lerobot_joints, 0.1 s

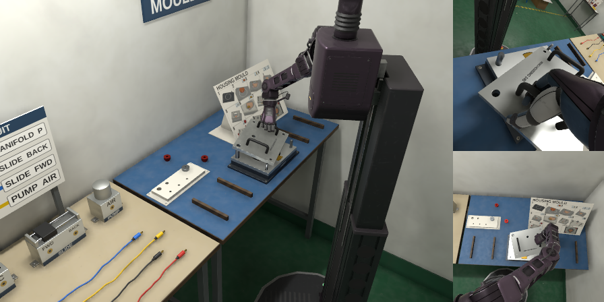R joints 0 57 -24 42 103 -70 -131, 218 -491 85, -9 -17 -98, 8 98 -17, 14, tips 23 6 105, 17 37 95, 5 29 81, -7 24 78, -16 29 81. Torso joints 934. Base. Camera 242 1108 1070, 10 -82 -57, -99 -11 0
{"j1.pos": 0.4, "j2.pos": 56.6, "j3.pos": -24.4, "j4.pos": 42.3, "j5.pos": 102.8, "j6.pos": -70.4, "j7.pos": -131.4, "grip.pos": 18, "thumb_x.pos": 23.5, "thumb_y.pos": 5.9, "thumb_z.pos": 105.5, "index_x.pos": 16.8, "index_y.pos": 37.0, "index_z.pos": 95.4, "middle_x.pos": 4.8, "middle_y.pos": 28.6, "middle_z.pos": 81.4, "ring_x.pos": -7.0, "ring_y.pos": 24.4, "ring_z.pos": 77.9, "little_x.pos": -16.2, "little_y.pos": 29.4, "little_z.pos": 81.3, "t1.pos": 934.3, "forward.pos": 0.0, "left.pos": 0.0, "turn_left.pos": 0.0}

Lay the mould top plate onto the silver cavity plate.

{"j1.pos": -4.9, "j2.pos": 58.5, "j3.pos": -22.6, "j4.pos": 49.1, "j5.pos": 103.4, "j6.pos": -65.1, "j7.pos": -130.8, "grip.pos": 25, "thumb_x.pos": 16.3, "thumb_y.pos": -3.9, "thumb_z.pos": 105.5, "index_x.pos": 16.7, "index_y.pos": 30.5, "index_z.pos": 90.8, "middle_x.pos": 4.9, "middle_y.pos": 28.6, "middle_z.pos": 81.8, "ring_x.pos": -7.5, "ring_y.pos": 25.8, "ring_z.pos": 78.8, "little_x.pos": -16.6, "little_y.pos": 33.0, "little_z.pos": 83.0, "t1.pos": 934.2, "forward.pos": 0.0, "left.pos": 0.0, "turn_left.pos": 0.0}
